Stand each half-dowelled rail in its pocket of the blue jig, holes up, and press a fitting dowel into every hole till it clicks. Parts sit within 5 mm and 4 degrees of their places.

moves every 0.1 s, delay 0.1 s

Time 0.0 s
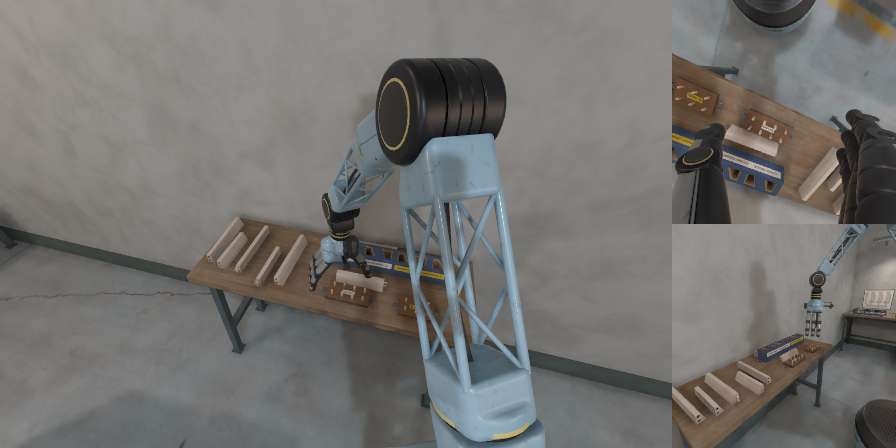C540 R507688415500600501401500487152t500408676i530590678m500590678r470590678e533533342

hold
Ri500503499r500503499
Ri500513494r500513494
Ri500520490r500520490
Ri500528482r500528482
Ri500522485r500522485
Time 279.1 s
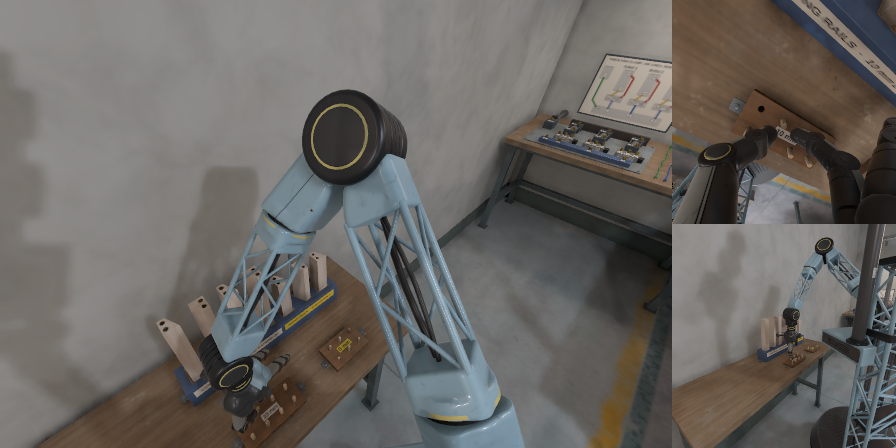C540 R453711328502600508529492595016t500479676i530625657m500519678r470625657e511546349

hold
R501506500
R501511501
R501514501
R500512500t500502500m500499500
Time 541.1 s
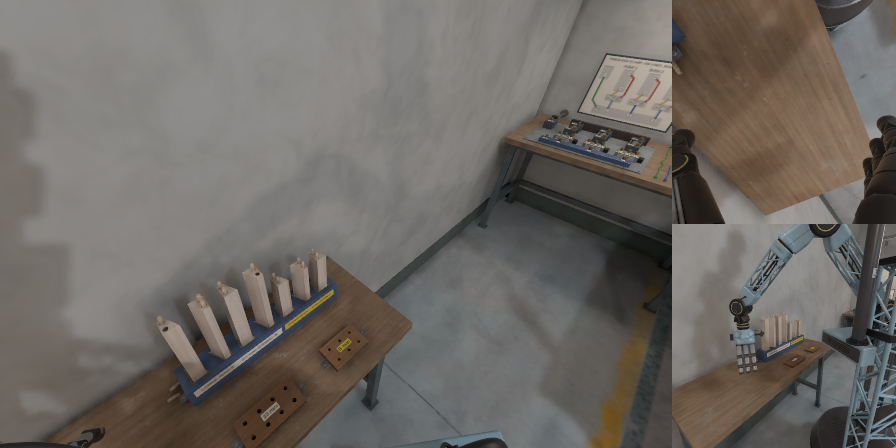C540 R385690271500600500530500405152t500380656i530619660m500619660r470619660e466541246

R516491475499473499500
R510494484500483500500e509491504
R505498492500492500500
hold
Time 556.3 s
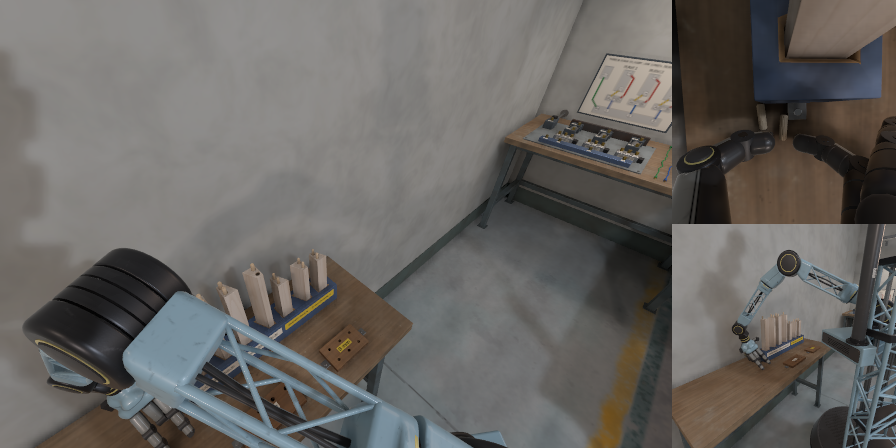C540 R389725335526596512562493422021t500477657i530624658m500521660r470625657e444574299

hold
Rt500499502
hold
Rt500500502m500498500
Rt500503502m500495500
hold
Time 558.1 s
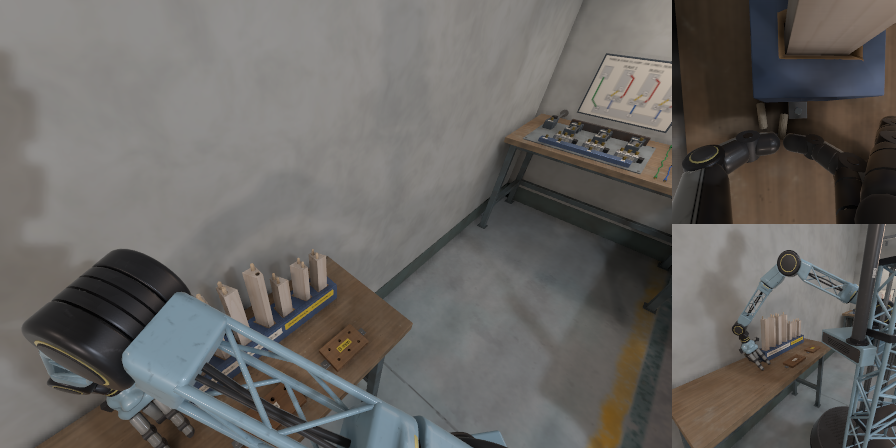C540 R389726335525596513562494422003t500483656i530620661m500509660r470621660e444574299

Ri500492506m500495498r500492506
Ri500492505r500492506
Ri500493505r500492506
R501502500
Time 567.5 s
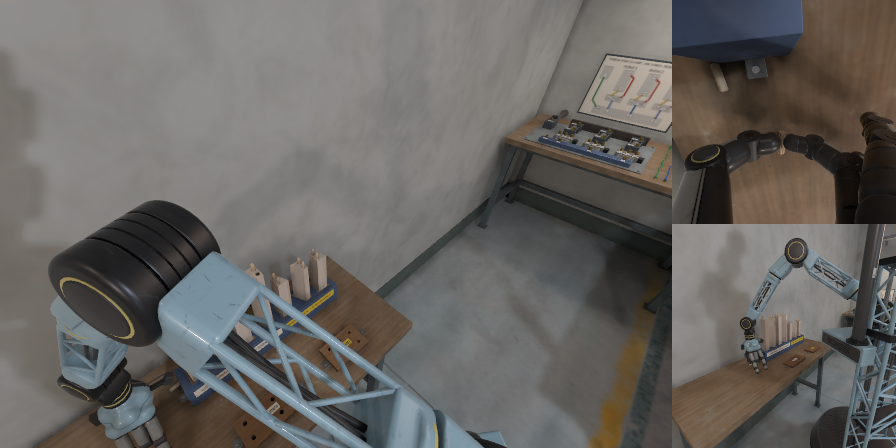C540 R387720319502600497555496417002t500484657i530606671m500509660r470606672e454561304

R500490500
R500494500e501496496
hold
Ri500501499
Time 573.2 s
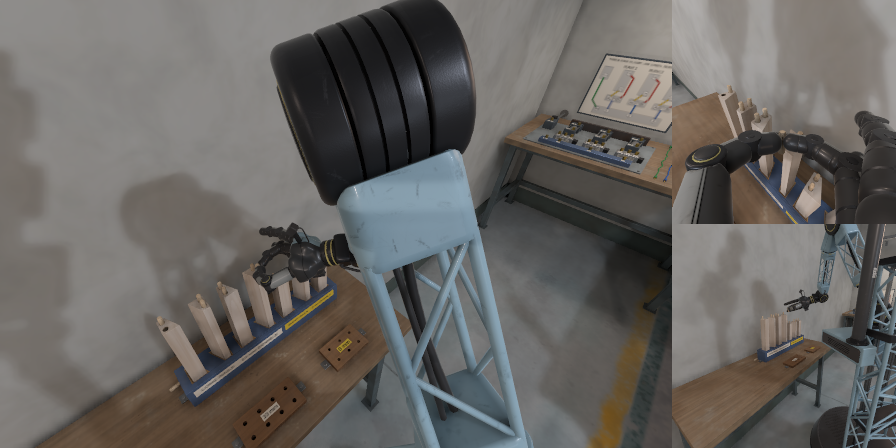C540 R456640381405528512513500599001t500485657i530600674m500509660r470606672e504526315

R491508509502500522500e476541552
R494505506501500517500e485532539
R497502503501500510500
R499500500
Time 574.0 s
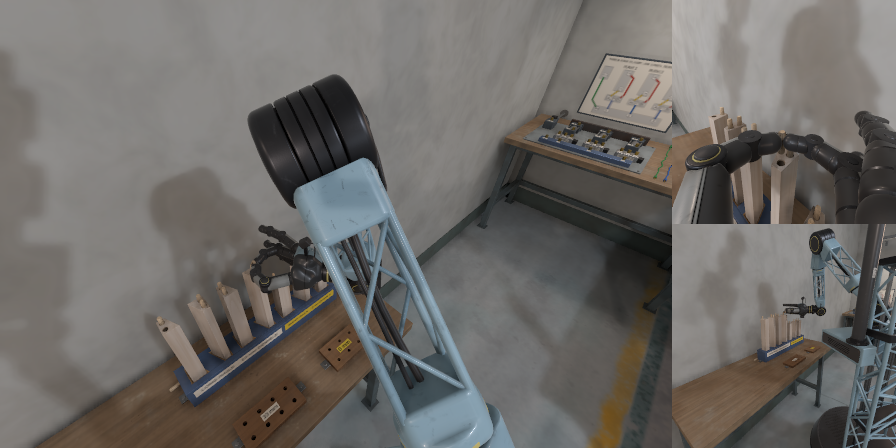C540 R453642384401501512512500599001t500485657i530600674m500509660r470606672e498538331

R503506499e506504510
R504508500e508504511
R503506499e508502509
R501504500e505502506
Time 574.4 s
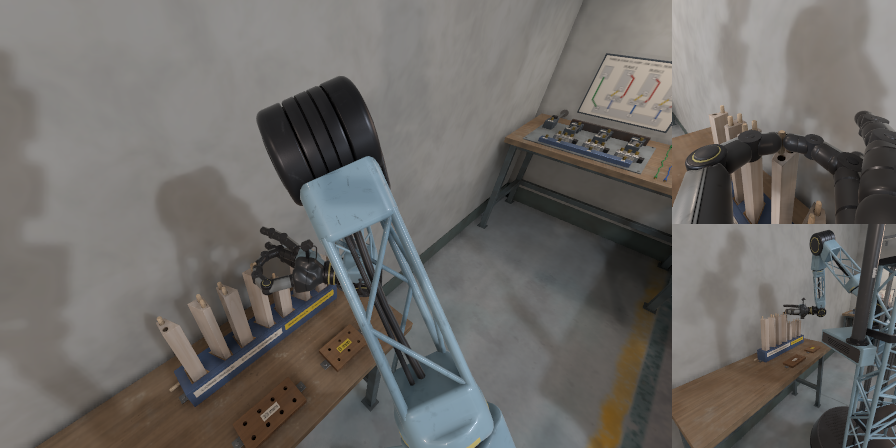C540 R454644384401500513513500599001t500485657i530600674m500509660r470606672e500539335

R499502500
R498502500
R498502500
R498502500
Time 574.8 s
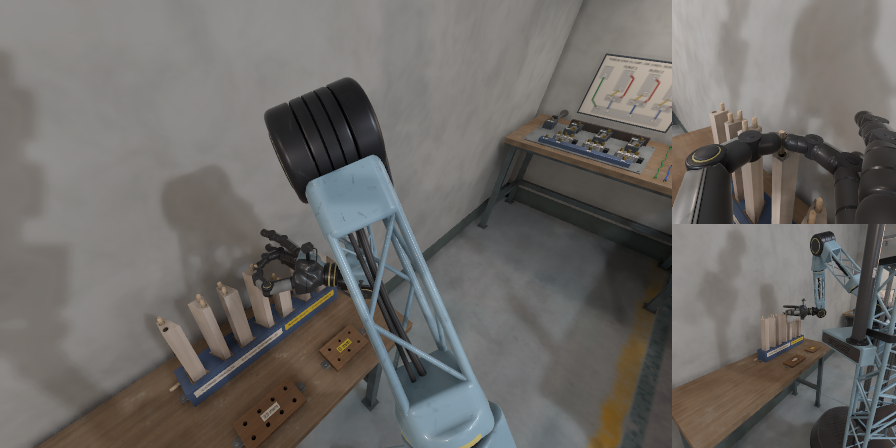C540 R453646384401500512512500599000t500485657i530600674m500509660r470606672e500540335

R498502500
R499502500
R500502500
R500502500
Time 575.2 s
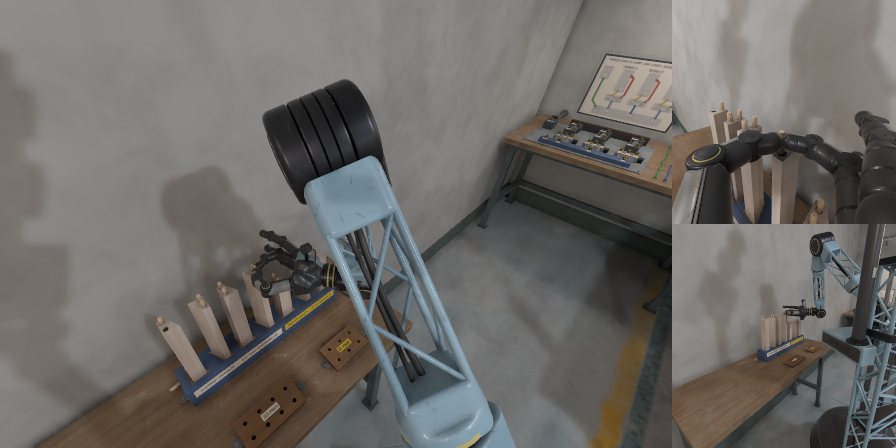C540 R452646384401500512512500599000t500485657i530600674m500509660r470606672e500540336

R500502500
hold
hold
hold
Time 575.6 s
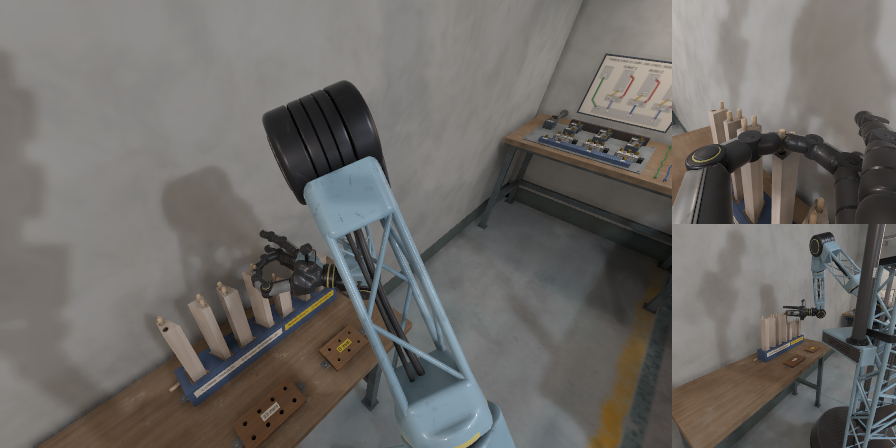C540 R453647384401500512512500599001t500485657i530600674m500509660r470606672e500541336

R500500500
R500499500
R501498500
R501498501
hold
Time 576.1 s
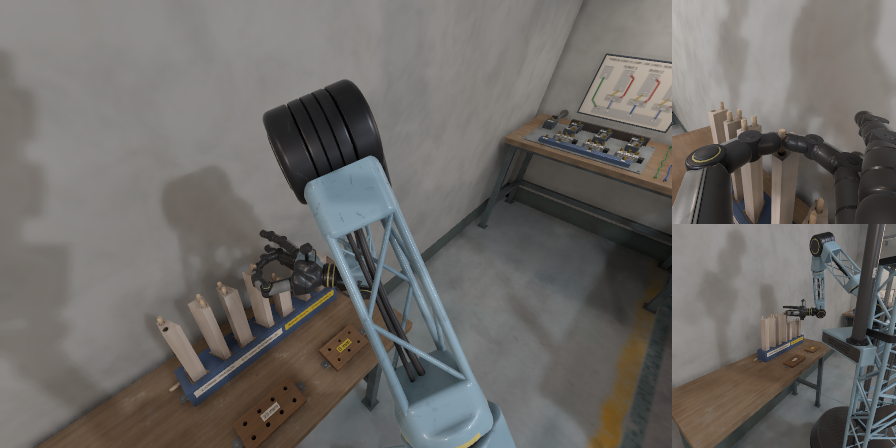C540 R453646384401500512512500599001t500485657i530600674m500509660r470606672e500540336

R501500501
hold
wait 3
R501500499
R501501499
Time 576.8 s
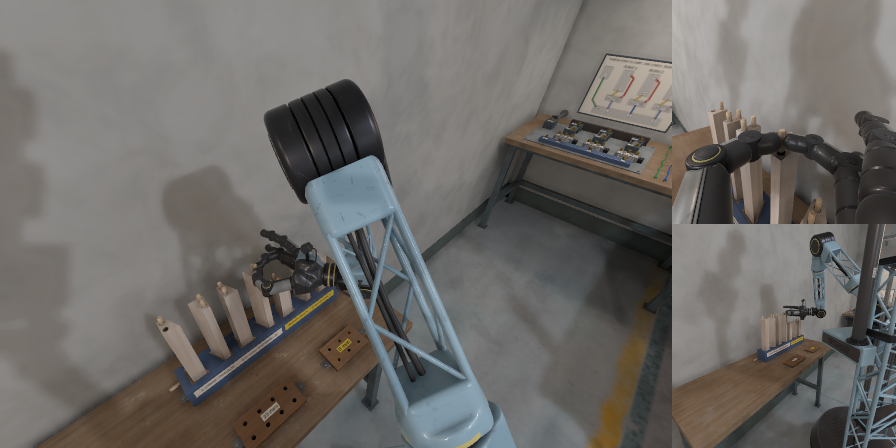C540 R453646384401500512512500599001t500485658i530600674m500509660r470606672e500540336

R501501500
R500502501
R500502500
R500502500
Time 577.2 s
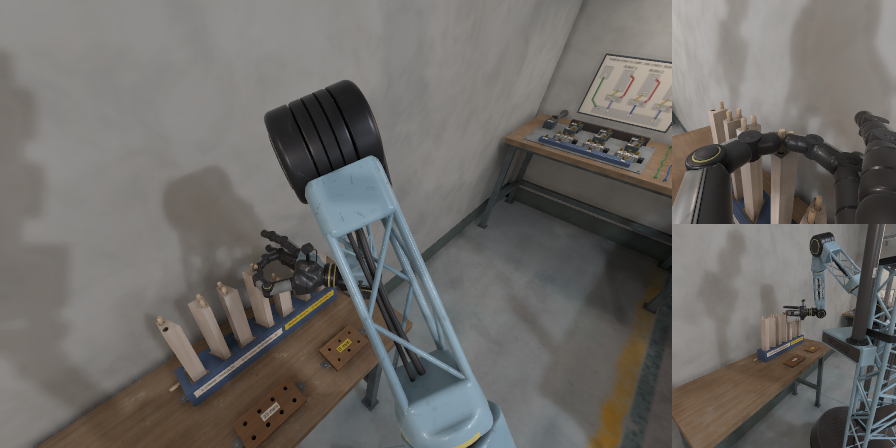C540 R453647384401500512512500599001t500485658i530600674m500509660r470606672e500541336

R500502500
hold
hold
hold
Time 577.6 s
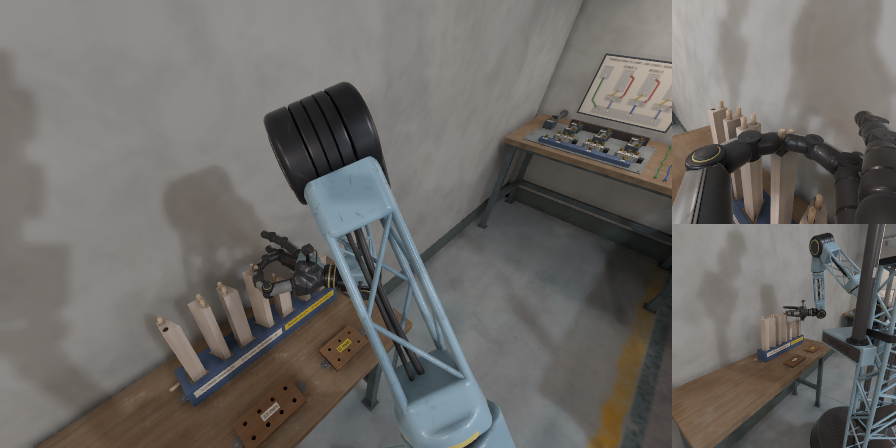C540 R453647385401500512512500599001t500485658i530600674m500509660r470606672e500541337

R500502500t500505497m500493496
Rt500506497i500498501m500492496r500504498
R500503500i500497502r500503498
Ri500496502
R500503500r500500499
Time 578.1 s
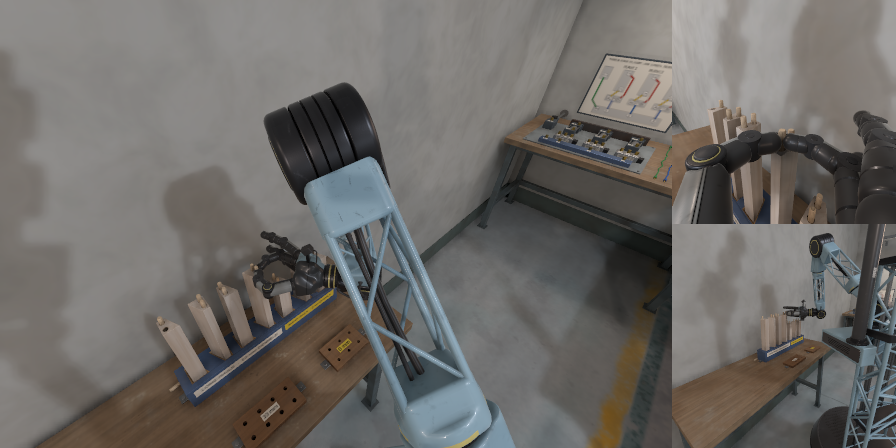C540 R453648385401500512512500599001t500485658i530598675m500509660r470608670e500542337

Rr500498501
Ri500499500r500496502
Ri500499500r500493504
hold
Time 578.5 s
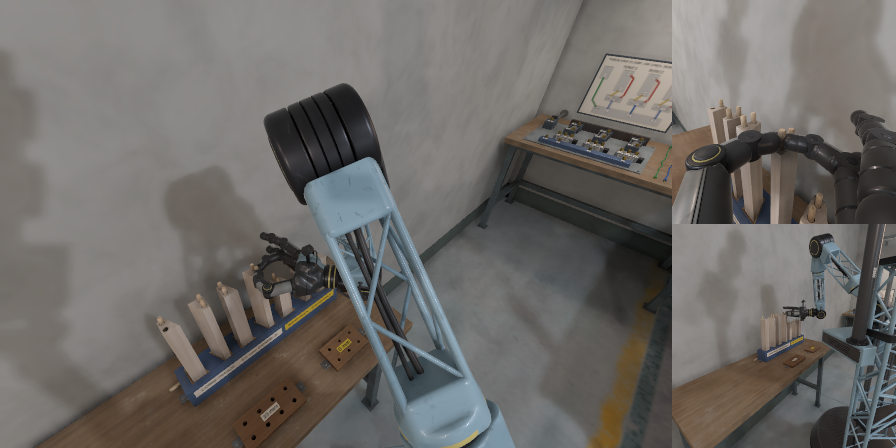C540 R453648385401500512512500599001t500485658i530595676m500509660r470606671e500542338

hold
Rt500511493i500504498m500485491
R500501500t500510494r500500499
Rt500504498i500501500m500495497r500501500
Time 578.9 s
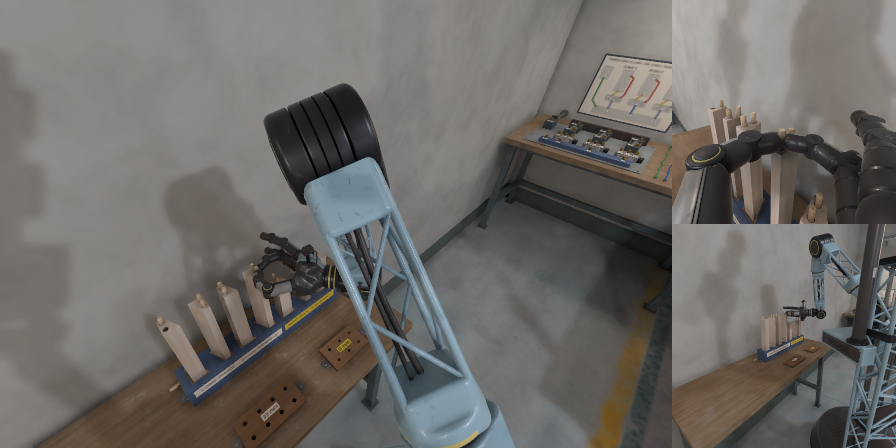C540 R453648385401500512512500599001t500485658i530597675m500509660r470600674e500542338

Rt500499500i500498501m500501500
hold
Rt500498500r500499500
Rt500498500m500502500
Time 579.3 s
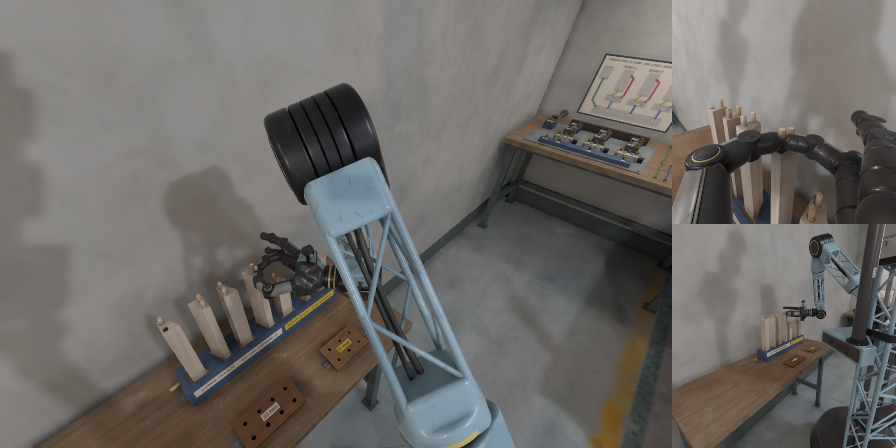C540 R453648385401500512512500599003t500484658i530596676m500510661r470602674e500542338

Rt500496500m500503500
Rt500494500i500509496m500509500r500508495
Rt500491500i500516491m500511500r500516490
Rt500494500i500517490r500516489
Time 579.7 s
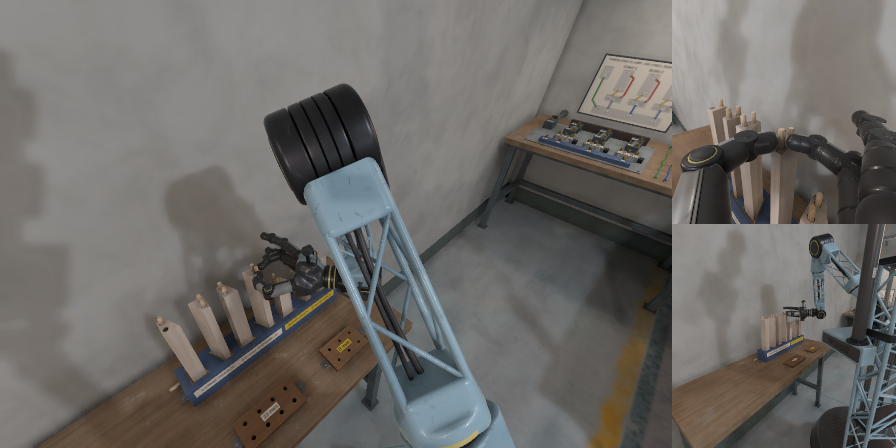C540 R453648385401500512512500599012t500480658i530599674m500515660r470604672e500542338

Rt500497500i500516489r500515489
Ri500513491r500510492
Ri500510493r500507494
Ri500507495
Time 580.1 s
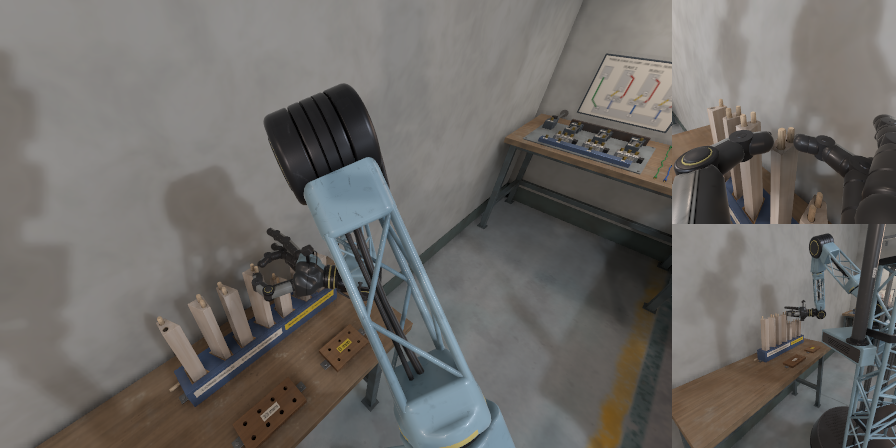C540 R453648385401500512512500599023t500475658i530620661m500522661r470623659e500542338

Ri500504496r500502498
hold
hold
R501494499i500502499
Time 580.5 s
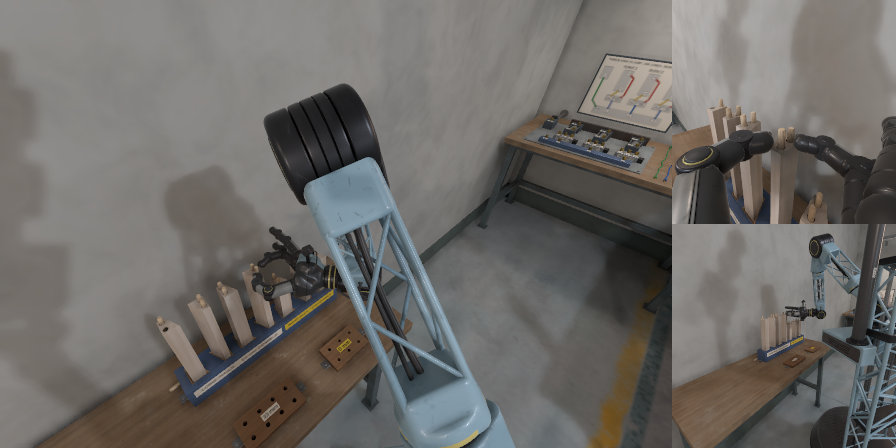C540 R453648385401500512512500599023t500475658i530623657m500522661r470624657e500542338

R502489499
R503484499
R505484500
R511482499
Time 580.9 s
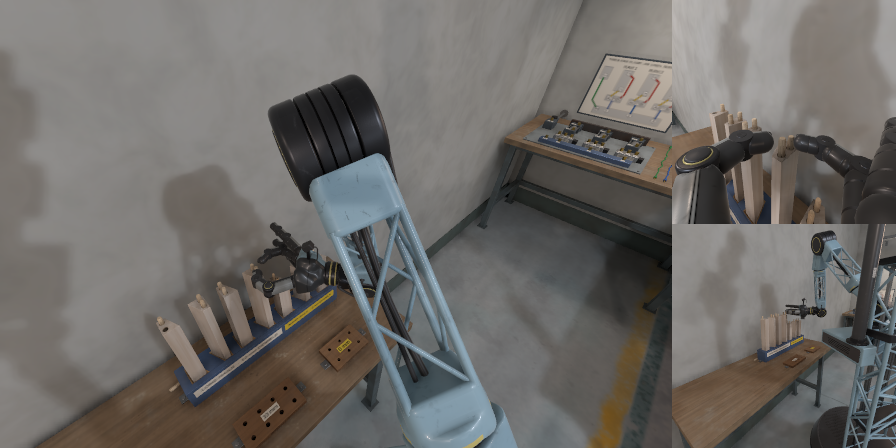C540 R454644384401500513513500599023t500475658i530625657m500522661r470624657e502539335

R518481498e512486488
R523480497
R523482496
R517486493501500498500
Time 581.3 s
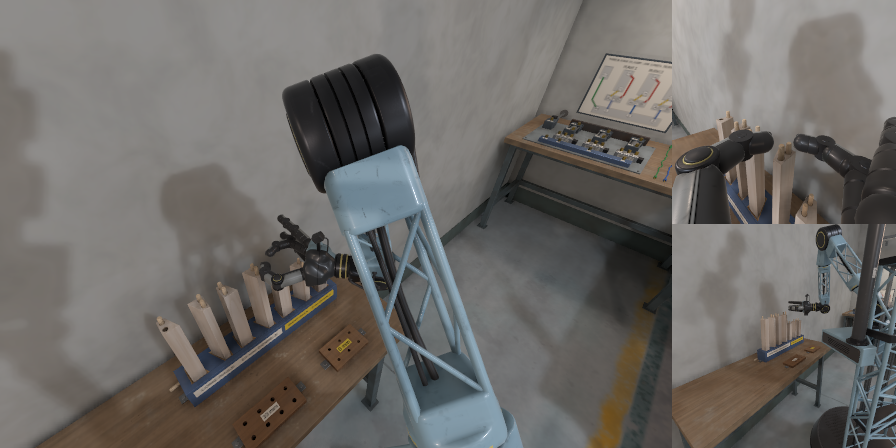C540 R463635383401500513513500599023t500475658i530625657m500522661r470624657e509531329

R507492488503499494500
R495496479505499488500
R490498471507498484500
R489498467508498482500
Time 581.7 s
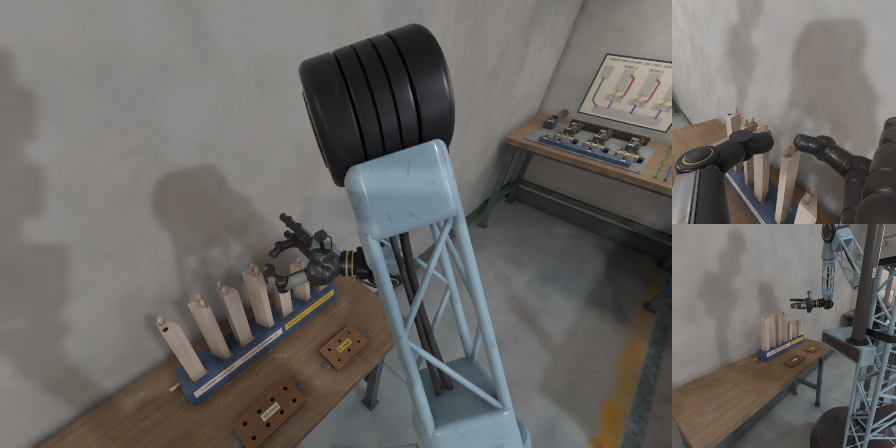C540 R463633375402513512511492599023t500475658i530625657m500522661r470624657e514522316

R489499467508498481500
R488499468507497481500
R488498469507497481500
R488499469507496481500
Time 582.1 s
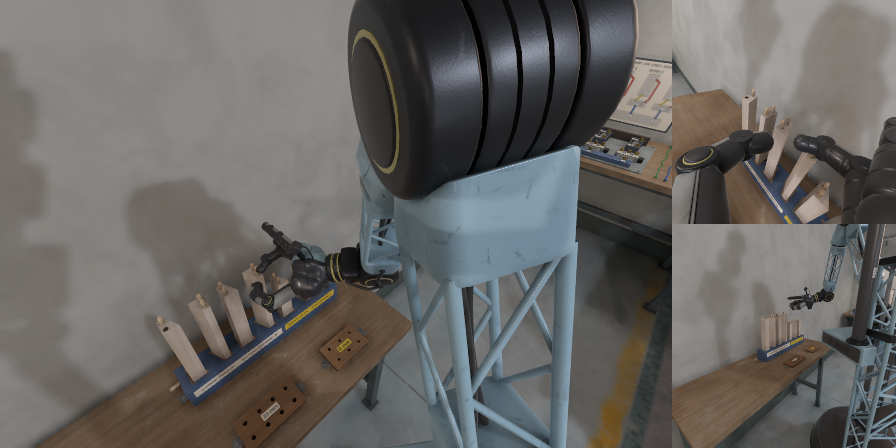C540 R458634362407536511504480598023t500475658i530625657m500522661r470624657e526511293

R488499467507495480500
R488499466507495480500
R488499467507494481500
R488499468506494481500
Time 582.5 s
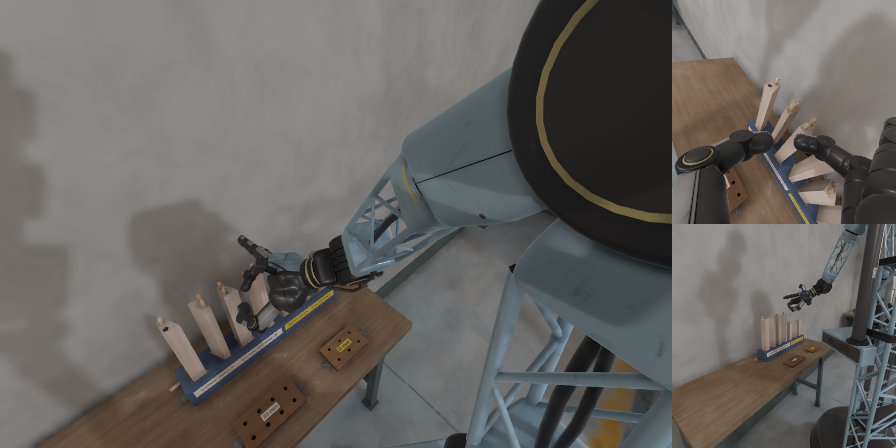C540 R453634349419557510491471595023t500475658i530625657m500522661r470624657e544506276

R488500470505493481500
R488499471505493482500
R489500474505494485500
R490500476504494486500
